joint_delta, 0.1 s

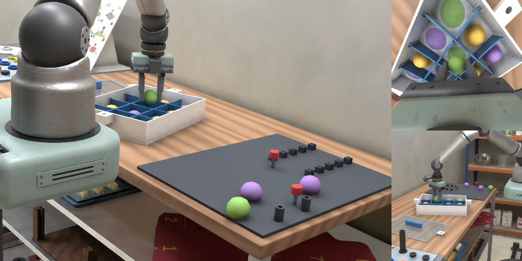R joints -40 54 -7 80 8 46 -34, 539 358 67, 0 0 -100, 90 -44 0, 40. Torso joints 590. Base. Camera -456 -892 499, 65 69 -31, 74 -66 8

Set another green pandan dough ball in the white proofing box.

R503526504496501478500499 B500500500
